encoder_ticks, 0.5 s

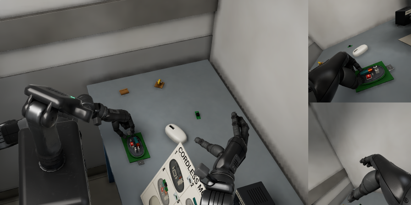R joints 64 42 -32 118 -100 38 -112, 437 -35 508, -5 98 -20, 90 14 42, 96, tips 15 -12 123, 21 106 124, 4 106 125, -13 107 122, -28 104 102. L joints -48 26 41 137 61 -50 4, 255 368 67, 23 -26 -94, -97 -14 -20, 6, tips 15 -32 124, 16 -62 126, 7 -44 72, -10 -40 65, -22 -39 58. Torso joints 305. Base. Camera 114 -647 1300, 17 68 -72, 97 -24 0
2777,2523,1689,3393,912,2484,778,96,15,-12,123,21,106,124,4,106,125,-13,107,122,-28,104,102,1504,2345,2520,3611,2737,1477,2093,6,15,-32,124,16,-62,126,7,-44,72,-10,-40,65,-22,-39,58,305,0,0,2048

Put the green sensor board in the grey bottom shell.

2778,2523,1689,3393,912,2485,778,96,15,-12,123,21,106,124,4,106,125,-13,107,122,-28,104,102,1492,2344,2634,3601,2857,1422,2035,6,15,-32,124,16,-62,125,7,-44,74,-10,-40,66,-21,-39,60,305,0,0,2048
